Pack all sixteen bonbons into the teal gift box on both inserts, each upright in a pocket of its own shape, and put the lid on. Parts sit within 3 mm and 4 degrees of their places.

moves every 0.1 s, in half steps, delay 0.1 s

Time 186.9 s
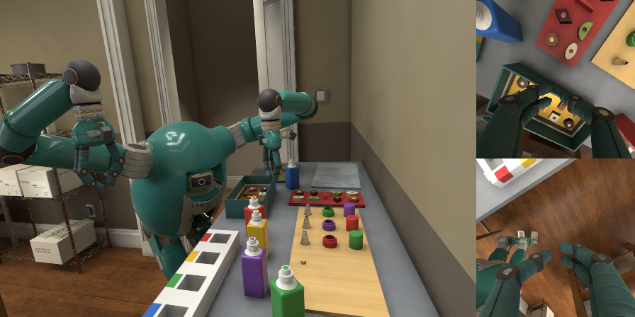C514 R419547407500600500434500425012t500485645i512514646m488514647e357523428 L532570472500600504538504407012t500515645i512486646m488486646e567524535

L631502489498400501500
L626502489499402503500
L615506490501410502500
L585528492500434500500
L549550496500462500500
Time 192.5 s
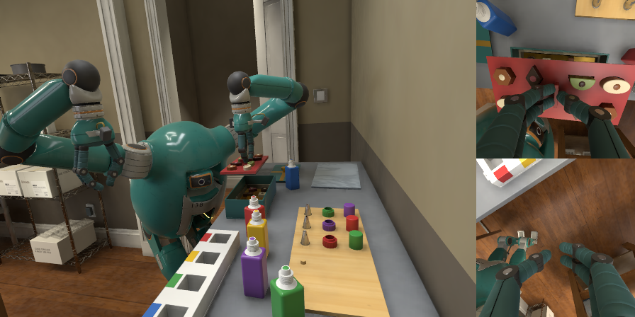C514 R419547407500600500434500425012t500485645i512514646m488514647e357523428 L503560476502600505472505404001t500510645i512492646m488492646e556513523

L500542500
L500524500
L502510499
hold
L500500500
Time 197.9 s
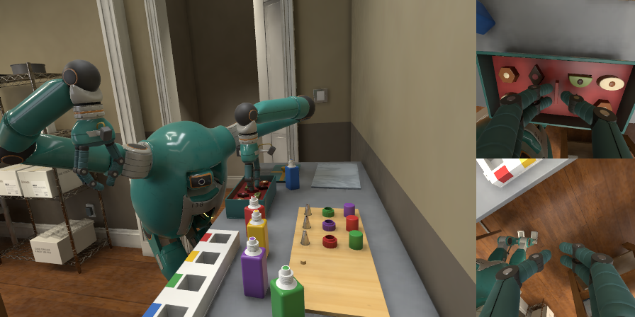C514 R419547407500600500434500425012t500485645i512514646m488514647e356523428 L507575475502600509474509404012t500516645i512487647m488487647e560521522

L536428540498502501500e517468556
L560444567498502501500e534480588
L574462582498502501500
L578478586498502501500
L581486587497502499500
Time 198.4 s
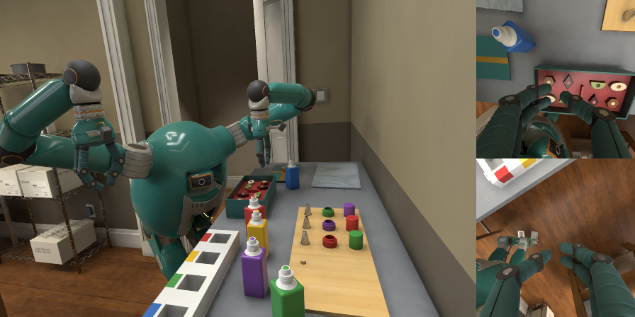C514 R419547407500600500434500425012t500485645i512514646m488514647e357523428 L522562493501600506472506404012t500515645i512486647m488486647e568517546

L579488588497500499500
L579488588498500501500
L579488588498502501500e497514633
L578486586498502501500
L579486588497502499500
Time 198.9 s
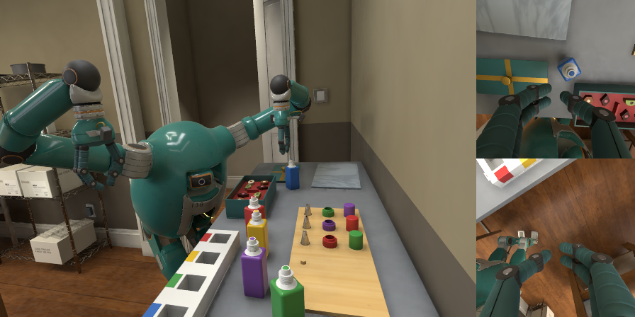C514 R419547407500600500434500425012t500485645i512514646m488514647e356523428 L543558517500600503471503404012t500515645i512486647m488486647e569522582

L578488586497500499500
L574486582497500499500
L563488569
L550492556500502500500
L536494538
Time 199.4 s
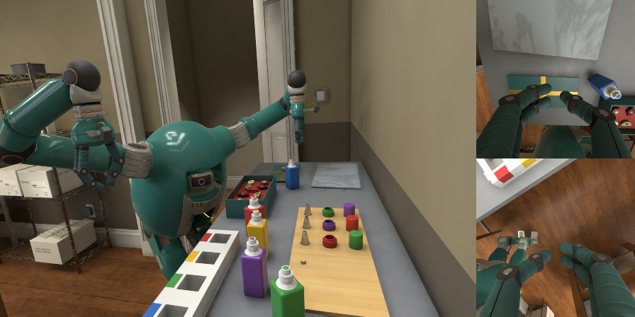C514 R419547407500600500434500425012t500485645i512514646m488514647e356523428 L561555538500600500470500404012t500515645i512486647m488485647e558525606

L522496522499500498500
L510498511
hold
hold
hold
B496498501
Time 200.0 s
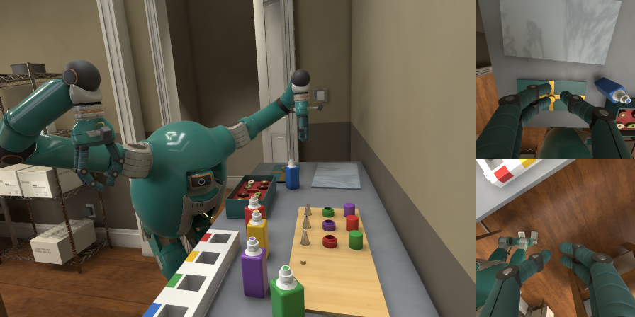C514 R419547407500600500434500425012t500485645i512514646m488514647e356523428 L564555541500600500470500404012t500515645i512486647m488485647e556526609

B485492502
B472484504
L490496503 B463478505
B463478505
B470483504
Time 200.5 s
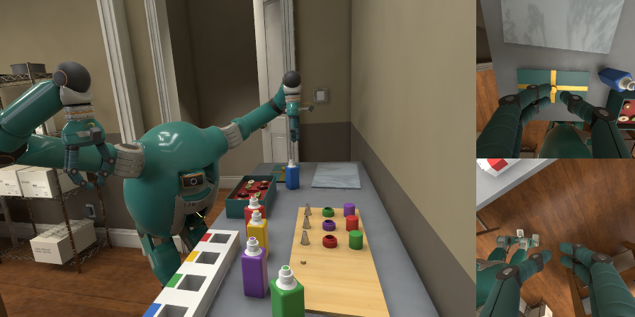C514 R407547411500600500435500424012t500485645i512514646m488514647e342523432 L550555547501600500472500404012t500515645i512486647m488485647e540526616

B484491502
hold
hold
hold
hold
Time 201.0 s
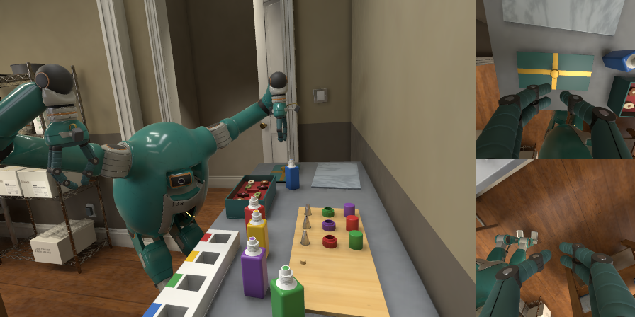C514 R402547413500600500436499424012t500485645i512514646m488514647e338523433 L544555549500600500472500404012t500515645i512486647m488485647e535526617

hold
hold
hold
L502514499t500507501i500494500m500494500
L500532500t500508501i500492500m500492500
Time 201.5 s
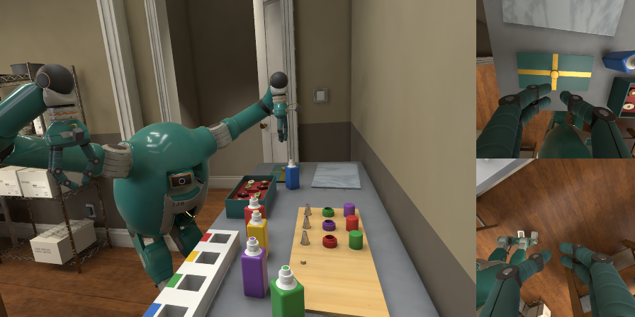C514 R402547413500600500436500424012t500485645i512514646m488514647e338523433 L544555549500600500472500404013t500515645i512486647m488485647e535526618

L503560501
L504584500t500504500
L504588498
L502578499
L500556500
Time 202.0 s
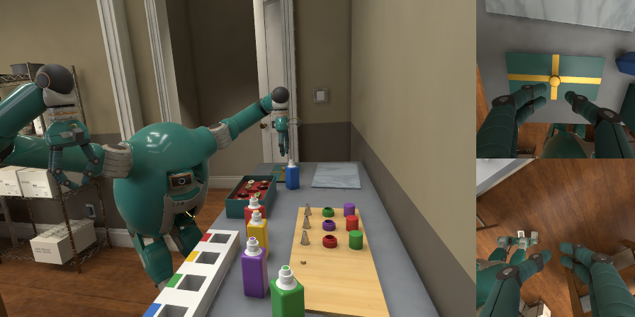C514 R401547413500600500436500424012t500485645i512514646m488514647e338523433 L544574549500600500472500404028t500523646i512478647m488478647e531526622

L500534500
L500516500
hold
hold
hold
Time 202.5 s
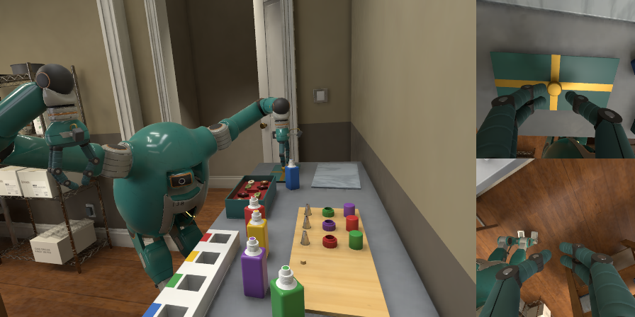C514 R401547413500600500436500424012t500485645i512514646m488514647e338523433 L544581549500600500472500404029t500524646i512478647m488478647e531526622

hold
L502504499
L502510499
L500520500
L501526502
L501524502
L500522500
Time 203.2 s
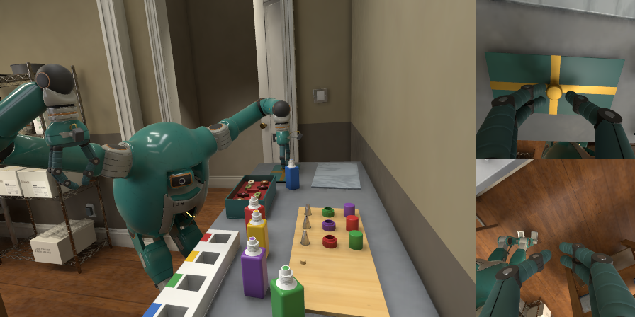C514 R401547413500600500436500424012t500485645i512514646m488514647e338523433 L544585549500600500472500404029t500524646i512478647m488478647e531526622

L500516500
L500510500501502502500
hold
hold
hold
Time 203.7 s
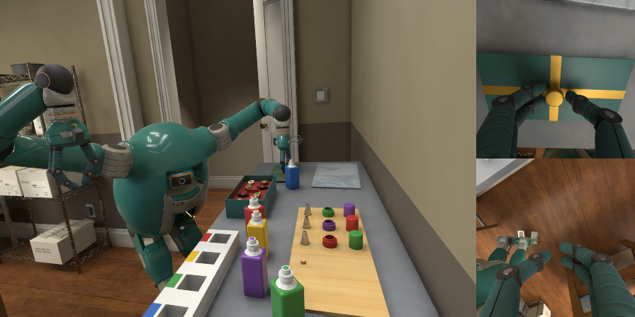C514 R401547413500600500436500424012t500485645i512514646m488514647e338523433 L544588549500600500471500404029t500524646i512478647m488478647e531526622

Lt500495500i500505500m500505500
L498500501499498498500
Lt500495500i500505500m500505500
Lt500499500i500502500
L500502500t500493497i500505498m500505498
Lt500487494i500510496m500510496
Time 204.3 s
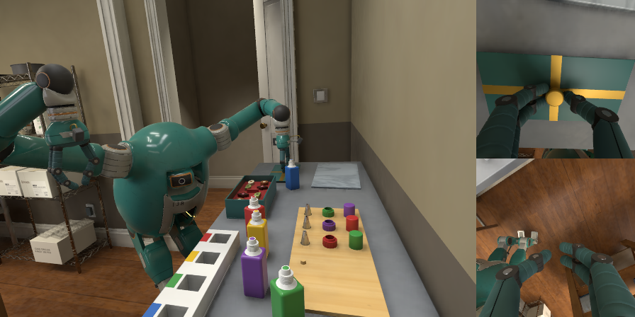C514 R401547413500600500436500424012t500485645i512514646m488514647e338523433 L544588549500600500472500404021t500520646i512482647m488481647e530526623

Lt500482492i500513495m500513495
L500498500t500483493
L500490500
L499480498
L499464498
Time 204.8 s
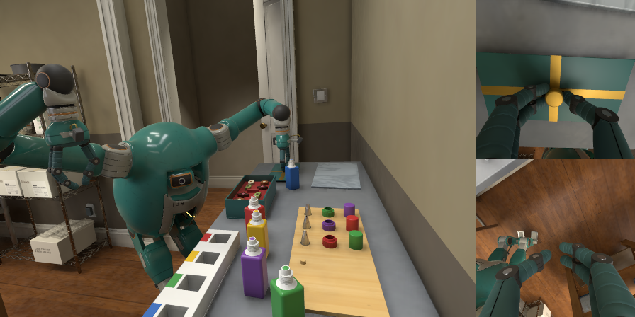C514 R401547413500600500436500424012t500485645i512514646m488514647e338523433 L544586549500600500472500404019t500518645i512483646m488482646e530526622

L500446500
L501424502
L498408501
L496394496
L490394485
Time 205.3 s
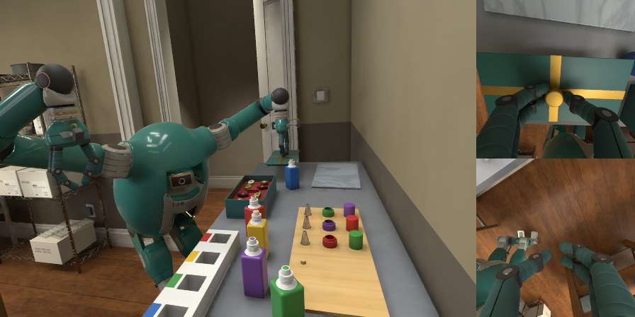C514 R401547413500600500436500424012t500485645i512514646m488514647e338523433 L544565549501600500472500404019t500518645i512483646m488482646e532525620

L473422455
L454454425e555492413
L442482406501500502500e552488398
L440494400
L440500400
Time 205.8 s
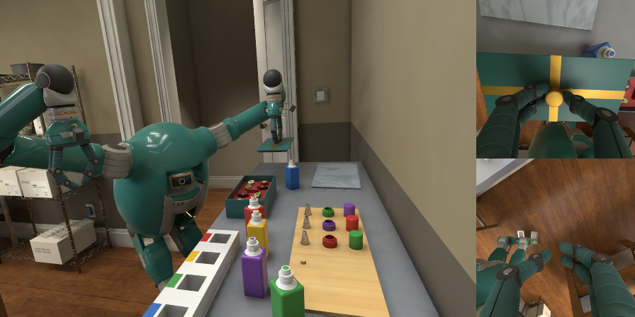C514 R401547413500600500436499424012t500485645i512514646m488514647e338523432 L532553529500600500472500404019t500518645i512483646m488482646e546523596

L440500400
L437500399
L437500399
L440500400e493484385
L439500399e482480391
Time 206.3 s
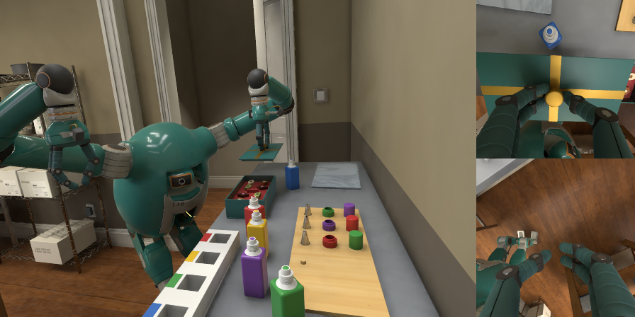C514 R401547413500600500436499424012t500485645i512514646m488514647e338523432 L517553501500600500472501404019t500518645i512483646m488482646e550519563

L437500399e467468398
L441504404e462474405
L449520416e468492418
L461542435e480512436
L480556463e494520465
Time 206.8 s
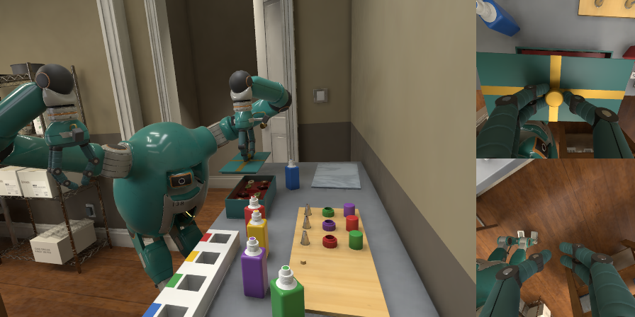C514 R401547413500600500436500424012t500485645i512514646m488514647e338523433 L502558477500600500472501404019t500518645i512483646m488482646e542516538

L494556487
L498540501
L499524503
L500512500
hold
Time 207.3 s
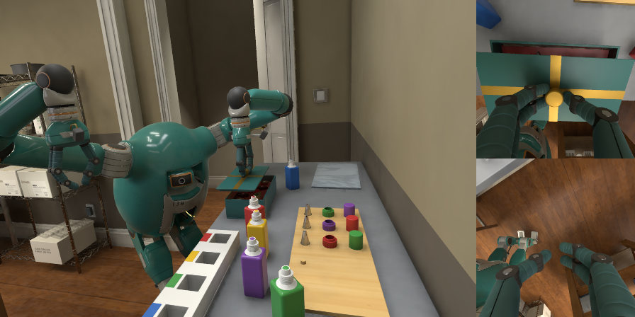C514 R401547413500600500436500424012t500485645i512514646m488514647e338523433 L502567476500600500472500404019t500518645i512483646m488482646e543520537

hold
hold
L506500499499498503500
L513504498498498505500
L518508496498500510500
L521510494498500510500
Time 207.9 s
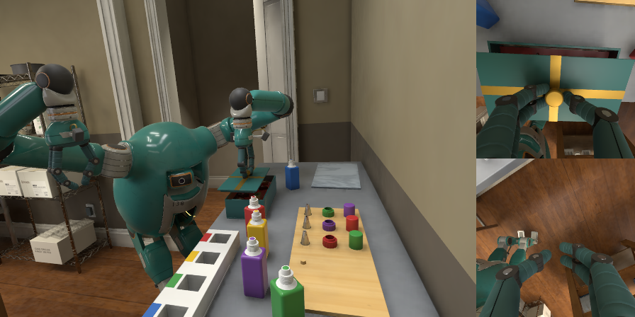C514 R401547413500600500436500424012t500485645i512514646m488514647e338523433 L503568475498600499473498404019t500518645i512483646m488482646e544522539

L520508495497500508500
L516506497496500506500
L508510498
L504512500t500485494i500513495m500513495
L506508504
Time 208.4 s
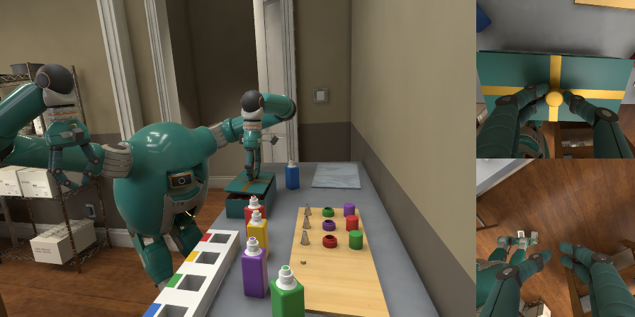C514 R401547413500600500436500424012t500485645i512514646m488514647e338523433 L507571474492600497473495404019t500518645i512483646m488482646e547525541

L509502505
L504506504502500495500
L498512501504500489500
L496514500504500489500
L496512500504500489500
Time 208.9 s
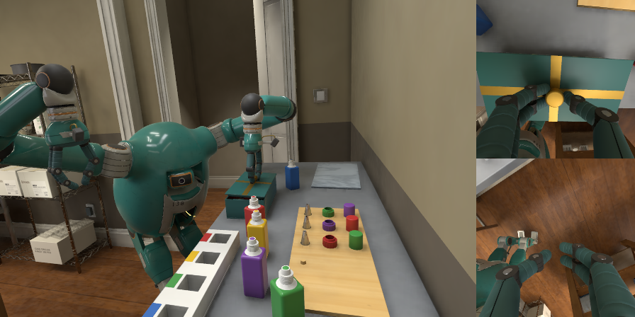C514 R401547413500600500435500424012t500485645i512514646m488514647e338523433 L508573475496600499473498404018t500519645i512483646m488483646e546525540

L496508497
L496504497501500497500
hold
L497500499
hold
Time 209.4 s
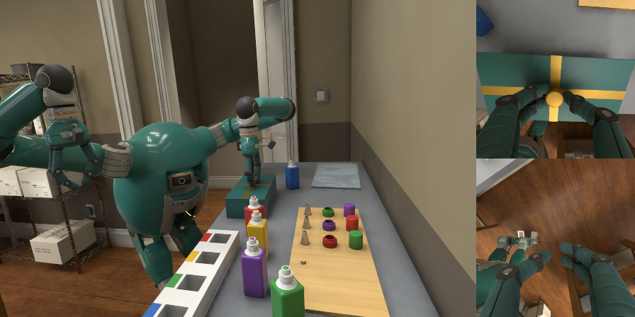C514 R401547413500600500436500424012t500485645i512514646m488514647e338523433 L507575475500600500473500404018t500518645i512483646m488483646e545525538

hold
L500502500t500488496i500509497m500510497
Lt500496499i500503499m500503499
Lt500501500i500499500m500499500
Lt500502500i500498500m500498500
Lt500503500i500497500m500497500
Li500498500m500498500
hold
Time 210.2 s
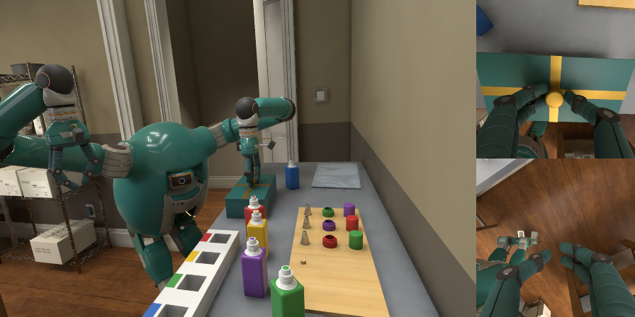C514 R401547413500600500436500424012t500485645i512514646m488514647e338523433 L507575475500600500473500404026t500522645i512479646m488479646e545525538

Li500499500
hold
L500498500
hold
Li500499500m500499500
L500498500t500501500
L500492500m500499500
L500482500i500499500
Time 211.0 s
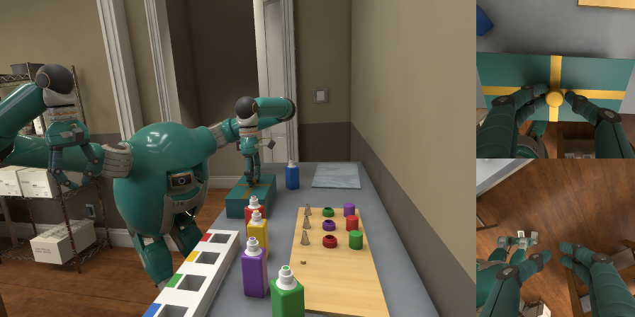C514 R401547413500600500436500424012t500485645i512514646m488514647e338523433 L507574475500600500473500404027t500523645i512478646m488478646e545524538

L500466500
L500452500
L500438500
L500432500
L498428501e483462502
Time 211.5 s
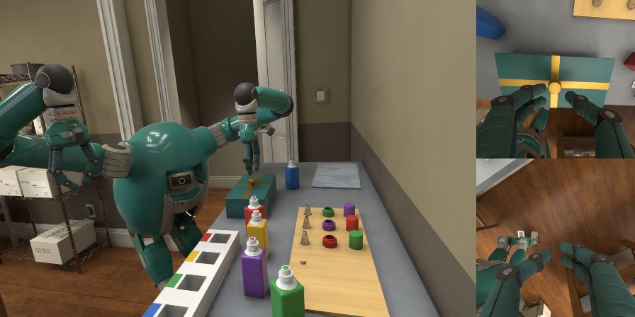C514 R401547413500600500436500424012t500485645i512514646m488514647e338523433 L507560475500600500473500404028t500523645i512478646m488478646e543518538

L499434503e481460503
L500442500e482462504
L500454500e482464504
L500468500e487474504
L500480500
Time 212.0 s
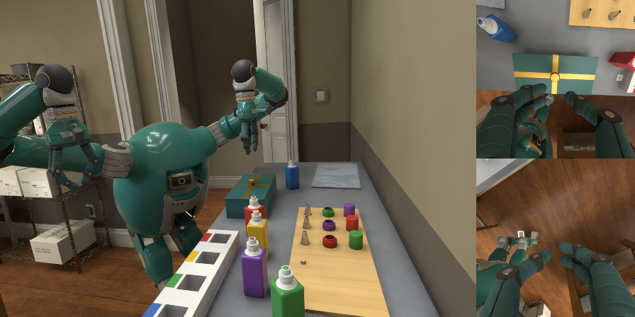C514 R401547413500600500436500424012t500485645i512514646m488514647e338523433 L507546475500600500473500404028t500523645i512478646m488478646e538509539

hold
hold
hold
hold
hold
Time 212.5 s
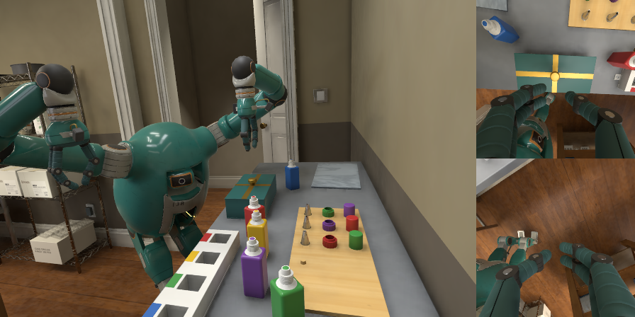C514 R401547413500600500436500424012t500485645i512514646m488514647e338523433 L507545475500600500473500404028t500523645i512478646m488478646e538508539

hold
hold
hold
hold
hold
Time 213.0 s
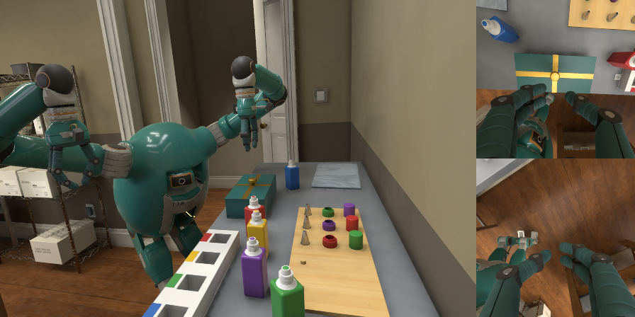C514 R401547413500600500436500424012t500485645i512514646m488514647e338523433 L507545475500600500473500404028t500523645i512478646m488478646e538509539

done
